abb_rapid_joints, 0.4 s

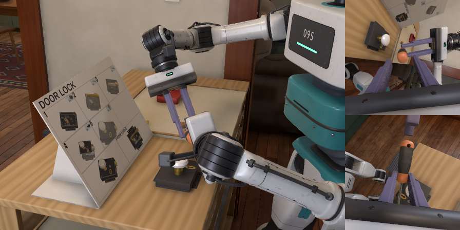R joints 73 27 -69 86 -74 81 -30, 448 10 163, -24 56 -79, 96 1 -28, 26. L joints 35 38 -18 90 112 -90 -138, 460 128 199, -9 -92 -37, 27 -38 89, 54. Torso joints 382. Base. Camera 673 896 610, -18 -90 -40, -98 19 2
T_ROB_R: MoveAbsJ [73.4,27.0,-69.2,86.4,-74.3,81.1,-29.5], vmax, fine, tool0;
T_ROB_R: g_MoveTo 26.4;
T_ROB_L: MoveAbsJ [34.9,38.1,-18.4,89.5,112.1,-89.9,-138.3], vmax, fine, tool0;
T_ROB_L: g_MoveTo 54.0;
Set_torso [382.2];
Set_base [0.0,0.0,0.0];

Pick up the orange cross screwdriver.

T_ROB_R: MoveAbsJ [73.6,25.2,-69.1,84.6,-74.2,80.7,-29.9], vmax, fine, tool0;
T_ROB_R: g_MoveTo 0.1;
